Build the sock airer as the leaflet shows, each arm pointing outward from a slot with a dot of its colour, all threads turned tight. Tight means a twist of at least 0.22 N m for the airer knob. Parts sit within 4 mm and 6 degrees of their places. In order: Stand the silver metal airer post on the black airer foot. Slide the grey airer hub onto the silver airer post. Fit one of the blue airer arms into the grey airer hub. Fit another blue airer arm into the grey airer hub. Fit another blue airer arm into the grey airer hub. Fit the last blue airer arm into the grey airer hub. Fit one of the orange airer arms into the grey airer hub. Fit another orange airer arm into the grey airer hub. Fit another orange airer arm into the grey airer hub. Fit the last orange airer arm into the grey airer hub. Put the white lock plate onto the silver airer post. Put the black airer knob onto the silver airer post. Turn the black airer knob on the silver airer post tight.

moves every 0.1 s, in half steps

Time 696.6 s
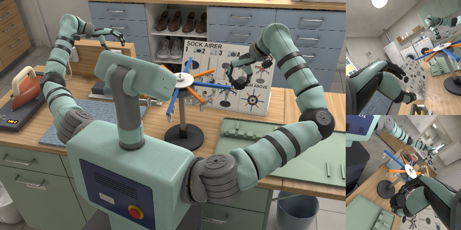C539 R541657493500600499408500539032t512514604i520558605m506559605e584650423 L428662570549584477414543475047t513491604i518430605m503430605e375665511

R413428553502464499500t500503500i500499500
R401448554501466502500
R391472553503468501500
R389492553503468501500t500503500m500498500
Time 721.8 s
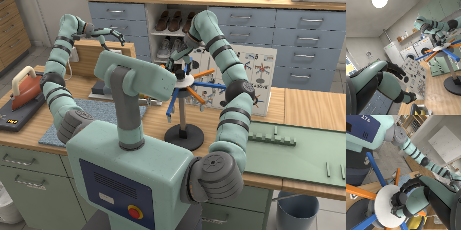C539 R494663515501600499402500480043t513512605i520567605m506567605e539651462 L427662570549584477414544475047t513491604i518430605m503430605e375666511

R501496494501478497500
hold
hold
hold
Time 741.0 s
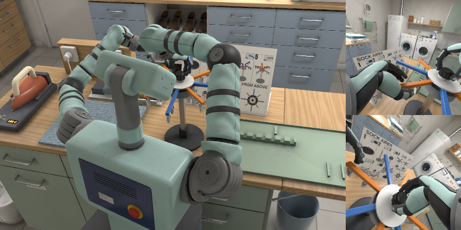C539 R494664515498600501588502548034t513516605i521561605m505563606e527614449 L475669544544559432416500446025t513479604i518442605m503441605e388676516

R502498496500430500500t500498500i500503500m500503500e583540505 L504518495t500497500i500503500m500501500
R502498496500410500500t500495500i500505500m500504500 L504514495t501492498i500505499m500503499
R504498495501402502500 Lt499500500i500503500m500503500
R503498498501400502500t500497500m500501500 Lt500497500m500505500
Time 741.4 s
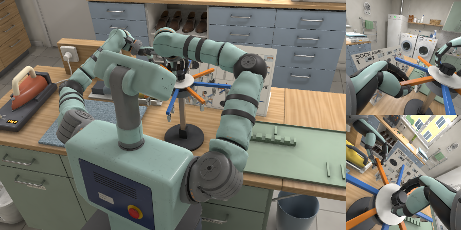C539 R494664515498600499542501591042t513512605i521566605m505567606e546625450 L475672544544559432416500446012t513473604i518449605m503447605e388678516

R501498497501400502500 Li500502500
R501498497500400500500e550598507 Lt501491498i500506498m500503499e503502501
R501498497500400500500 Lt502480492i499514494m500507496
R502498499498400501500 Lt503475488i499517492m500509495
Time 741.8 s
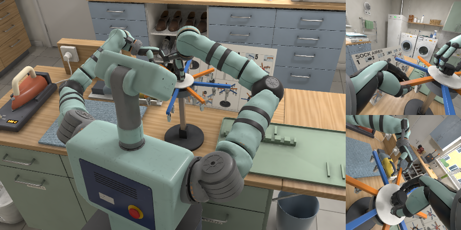C539 R494663515500600499468501595044t513511605i521567605m505567606e558644451 L475672544544559432416500446007t513471604i518451605m503450605e388678516

R502498499498400501500 Lt502479491i499515494m501507497
R501500497501404502500 Lt502481492
R499498496501426502500 Lt502482493
R498498497500454500500 Lt501484494i498512496m500506498
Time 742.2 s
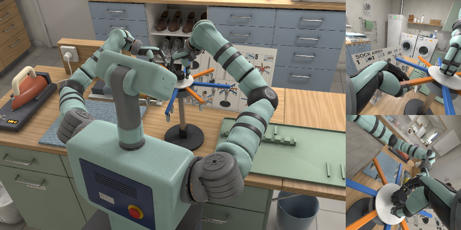C539 R494664515500600498416501554044t513511605i521567605m505567606e555654455 L475672544544559432416500446006t513470604i519451605m504451605e388678516

R499498496500478500500 Lt501487495i498510496m500505498
Lt500490497i499508497m500503499
Lt500492498i500507498m500502499
Lt500493498i500506498
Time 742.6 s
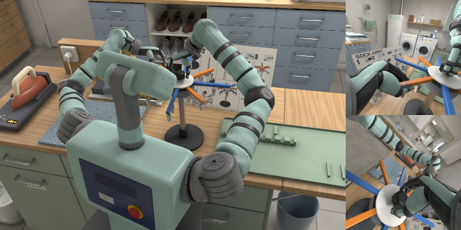C539 R494664515500600498411501545044t513511605i521567605m505567606e554654456 L475672544544559432416500446007t513471604i518451605m504451605e388678516

L501498497t500494498i500505498
Lt500495498i500504498m500501499
R501498497
R502498499 L499498498t500492497i499505498m500502499
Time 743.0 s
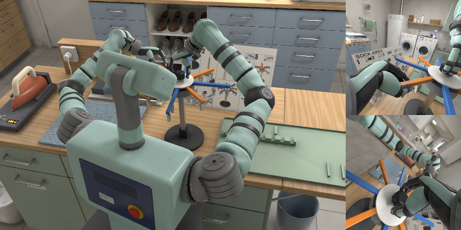C539 R494664515500600498411501545044t513511605i521567605m505567606e553654456 L475672544544559432416500446008t513472604i518451605m504450605e388678516

Lt501488496i499509497m500504499
Lt502483494i499512496m500506498
Lt502482493i499513495
hold
Rt500506500i499494500m500494500 Lt501485495i499511496m500505498
Ri499490500 Lt501486495i499510496m500504498
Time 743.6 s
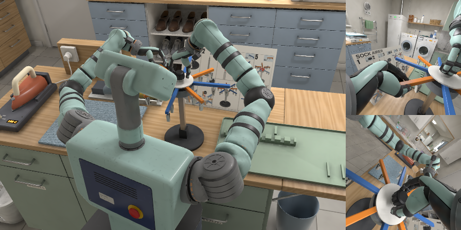C539 R494664515500600498411501545042t513512605i520566605m505566606e553654456 L475672544544559432416500446007t513471604i517451605m503451605e388678516

Ri500495500m500497500 Lt501488496i500509497
Rt500505500i500501500m500501500 Lt500490497i500508498m500503499
Rt500505500 Lt500491497i500507498
Rt500506498i499494499m500495498 Lt500492498i499506498m500502499
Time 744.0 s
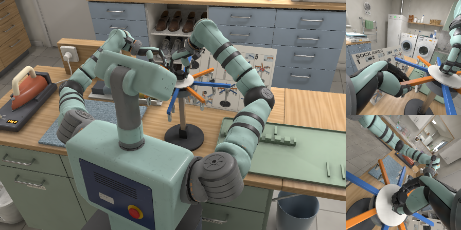C539 R494664515500600498411501545034t513518605i520564606m505565606e553654456 L475672544544559432416500446007t513471604i518451606m503451605e388678516

Rt501517495i499486497m500487496 Lt500494498i499505498m501501499
Rt502528490i498481495m500482494 Lt500495499i500504499
R501496494500510500500t503531488i498481495m499483494 Lt499496499i500503499
R501496494500526500500t503532488m499483494 Lt499495499i500504499
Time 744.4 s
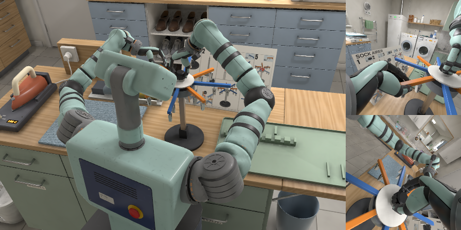C539 R494664515500600498412501548030t513519604i520560605m505562605e554654456 L475672544544559432416500446008t513472604i518451606m504450605e388678516

R501496494500548500500e517494489 Lm500501500
R498496494500568500500
R497496492500580500500t505530488i498484495 Lt499496499
R497496492500584500500t505528490i498486496m500485495 Lt499497499i500503499
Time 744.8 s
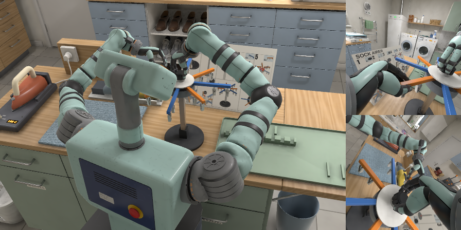C539 R494664515500600498443502582029t511519604i520560605m505562605e558649452 L475672544544559432416500446008t513472605i518450606m504450605e388678516

R498496494500584500500t505525492i498487497m500486496 Lt499498499m500501500
R499496496500584500500t505523493m500487496e476436497 Lt499499499i500502499
R498496497500584500500t506522493i498488497
R498496497502580499500t506520494i498489497m499488496 Lt500497499i499503499
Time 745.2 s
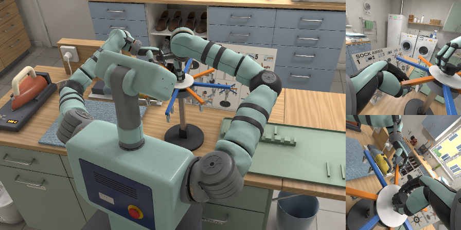C539 R493664515498600498503502600030t510519604i521560605m506562605e554635451 L475673544544559432416500446009t513472604i518450606m504450606e388678516

R499496496502572499500t507519495i498490498m499489497 Lt500493498i499505498m500502499
R499496496500564500500t507518495i498491498 Lt501490497i499508497m500503498
R499496496500554500500t508520494m499487496
R499496496500546500500i498491498 Lt501490497i500508497
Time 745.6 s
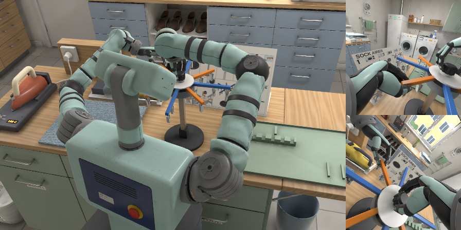C539 R492664515498600500548501588030t510519604i520559605m506563606e544623450 L475672544544559432416500446007t513471604i518451605m504451605e388678516

R499496496500536500500t509524493i498489497m499484495 Lt501489497i500509497m500503499
R501496494500526500500t504523492i498489497m499482494 Lt500488496
R503496493499518498500t501522492 Li499509497m500503499
Rt496513495i499491497m499484494 L501496497t498489496
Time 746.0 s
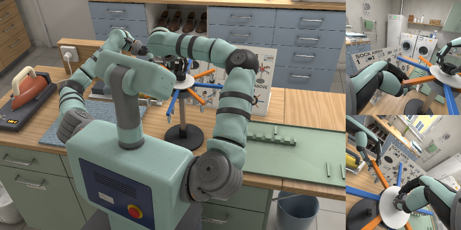C539 R492664516498600500565501576019t519528603i519555605m506563605e537618450 L475672544544559432416500446007t515471604i519451605m504451605e388678516

Rt495509497i500493498m499487496 Lt498491497i499507497m500502499
Rt494507498i500495499m499489497 Lt498492498i499507498
Rt494505498i500497499m499490497 Lt498493498i499506498
R502496492500514500500t493503499i499499499m499491497 Lm500501500
R500496493500534500500t493502500m499492498 Lt497494498i500505498
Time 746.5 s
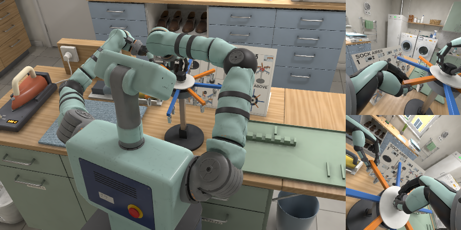C539 R492664516498600500568501573021t517526603i520555604m506563606e535617450 L475672544544559432416500446008t514472604i518451605m504451605e388678516

R500496493500544500500t494504499m499487496e451488506 Lt497495499i500504499
R500496493500542500500t497511497i500496499m499483495 Lt497496499i500503499m499500500
R502498492500530500500t499512496i500496499m498483494 Lt498497499
R502496489500514500500 Lt499498499i499503499
